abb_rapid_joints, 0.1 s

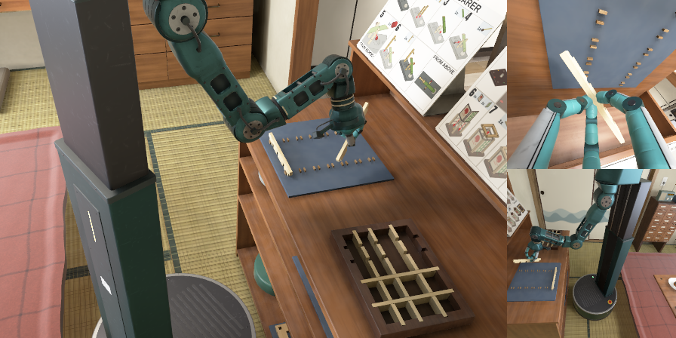R joints 16 22 96 -23 -108 -65, 550 -146 889, 52 8 -85, 58 70 41, 3, tips 0 -6 151, 14 8 152, -6 3 151. Torso joints 692. Base. Camera -449 -806 1724, 53 56 -64, 75 -66 4
MoveAbsJ [16.2,22.0,95.9,-22.9,-108.2,-64.7], vmax, fine, tool0;
g_MoveTo 2.7;
Set_thumb [0.0,-6.0,150.9];
Set_index [14.3,8.2,151.9];
Set_middle [-5.6,3.2,151.0];
Set_torso [692.4];
Set_base [0.0,0.0,0.0];

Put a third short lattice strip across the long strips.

MoveAbsJ [22.1,18.8,101.3,-14.9,-109.5,-47.5], vmax, fine, tool0;
g_MoveTo 20.2;
Set_thumb [0.0,14.6,136.5];
Set_index [-15.1,-8.8,130.6];
Set_middle [21.4,-12.6,128.2];
